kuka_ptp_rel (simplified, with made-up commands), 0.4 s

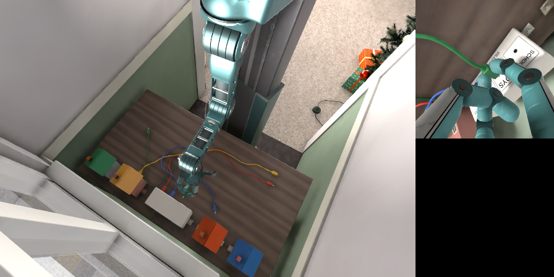R joints -18 -8 106 0 -108 2, 375 91 65, 49 13 -86, 83 23 50, 21, tips 0 30 105, 14 8 156, -9 5 153. Torso joints 753. Base. Camera 463 308 1083, -29 -29 -91, -70 72 -1

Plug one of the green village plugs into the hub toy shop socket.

PTP_REL {A1 3.01, A2 3.71, A3 -7.04, A4 -3.12, A5 1.10, A6 -11.67}
GRIP(6.2)
